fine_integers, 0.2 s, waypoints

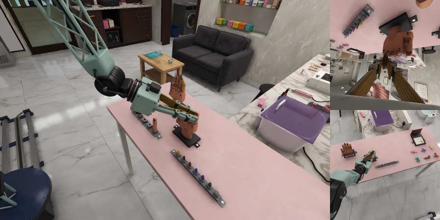R 948 -615 978, 68 -61 -42, 67 74 1, 18. Camera 571 -895 1395, 49 58 -65, 79 -62 3
94822,-61465,97820,7352,18917,-4643,1825

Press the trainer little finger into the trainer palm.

94827,-61455,97420,7361,18952,-4638,891
